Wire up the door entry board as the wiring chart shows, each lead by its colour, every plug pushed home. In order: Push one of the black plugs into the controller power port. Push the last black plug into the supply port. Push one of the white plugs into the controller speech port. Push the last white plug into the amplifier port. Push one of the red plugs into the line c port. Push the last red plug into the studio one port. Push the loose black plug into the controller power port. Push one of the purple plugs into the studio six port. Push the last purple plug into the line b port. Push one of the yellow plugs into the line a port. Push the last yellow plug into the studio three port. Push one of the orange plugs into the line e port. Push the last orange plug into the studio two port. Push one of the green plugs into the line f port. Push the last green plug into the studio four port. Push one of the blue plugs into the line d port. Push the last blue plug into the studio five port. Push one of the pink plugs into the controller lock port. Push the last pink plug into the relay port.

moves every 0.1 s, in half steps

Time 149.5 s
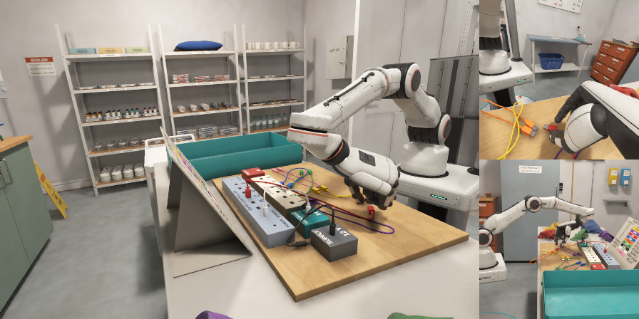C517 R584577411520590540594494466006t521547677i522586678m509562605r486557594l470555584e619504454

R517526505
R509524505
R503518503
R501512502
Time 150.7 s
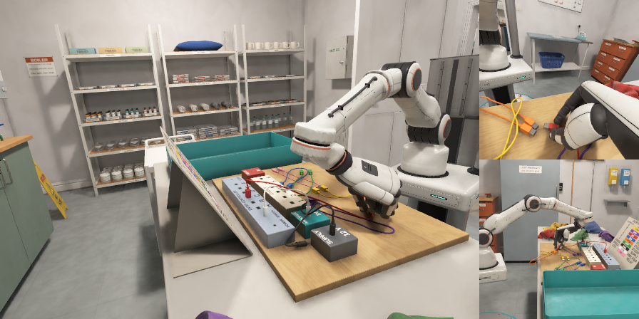C517 R586583411520590539594494466000t522550677i523582678m509562605r486557594l470555584e619503454

Rt501518493i502483493m500500495r500500496l501500496
Rt501517494i502485495r500500496
R501496502t500510497i501491497m500500495r500500496l501501496
R501488502t500508498i501493498m500500496r500500496
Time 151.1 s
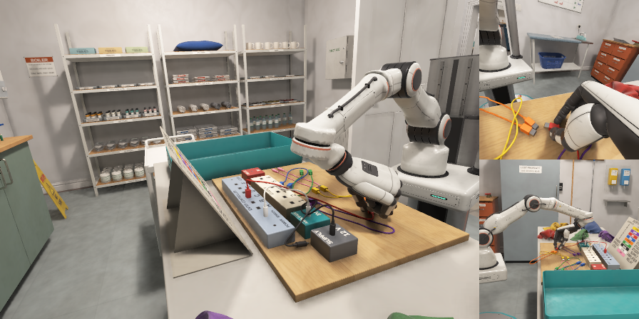C517 R586583411520590539594494466000t522551676i523581678m509562599r486557588l470556579e619503454

R501480502i501492498m500500496r500501496l501501497
R502472501m500500496r500501496l500501497
R502468501m500500496r500501496l500501497
R499472502m500500496r499501496l500501497
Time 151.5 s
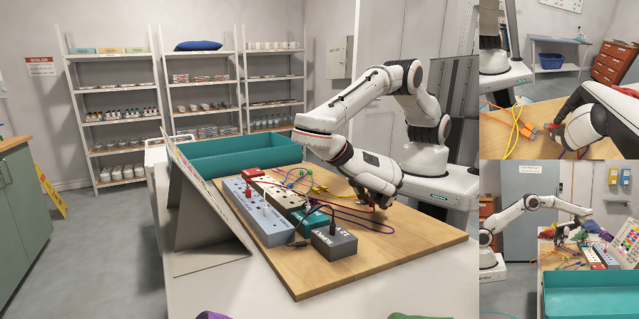C517 R586578411520590539594494466000t521551677i523581678m509562594r486558584l470558575e620501455

R501482502t501510497i501491497m500500496r499501497l500501497
R501490502t501512496i502489496m500501496r499502498
Rt501509497i501492497r500502498l500501499
Rm500501498
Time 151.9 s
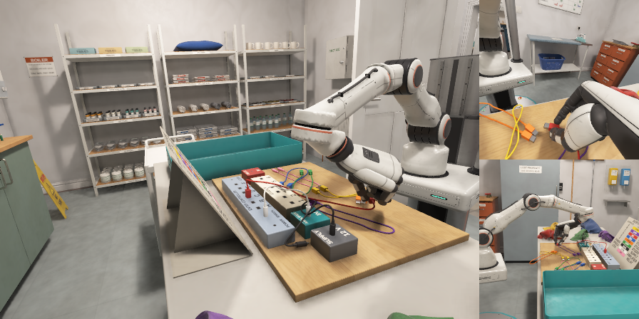C517 R586575411520590539594494466000t521551676i523581678m509563590r486560580l469559573e620501455

Rr500502499
R501496502t501509498
R499486504498502501500
R494474505494504500500
